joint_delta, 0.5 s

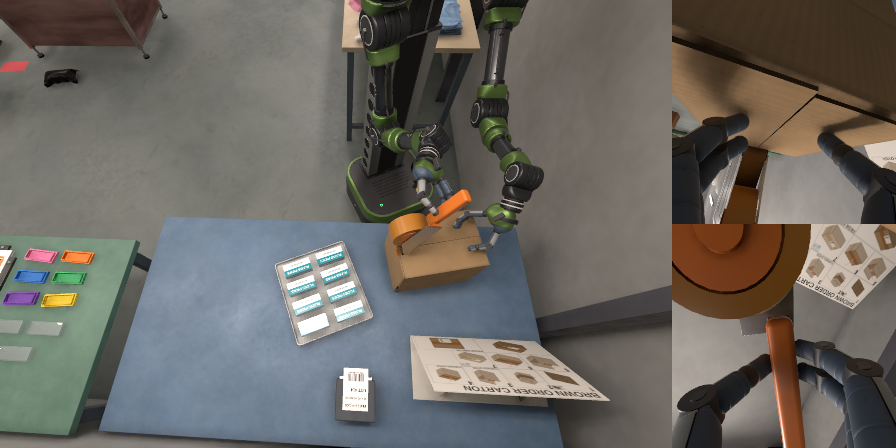R joints -2 9 129 -66 -56 -77, 641 -322 1196, 97 -22 -13, 14 89 -44, 16, tips 0 -17 144, 12 16 147, -12 16 145. L joints -25 42 71 16 -61 -136, 690 -195 1008, -6 -72 -69, 100 1 -10, 63, tips 0 40 145, 12 -40 146, -12 -40 147. Torso joints 588. Base. Camera 882 -696 1910, -40 14 -91, 39 92 -3

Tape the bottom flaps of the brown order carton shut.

R481507491499440562485t500519492i500483493m500480492 L499499484498507495485t500500501i500510499m500500500 T499 B500500500
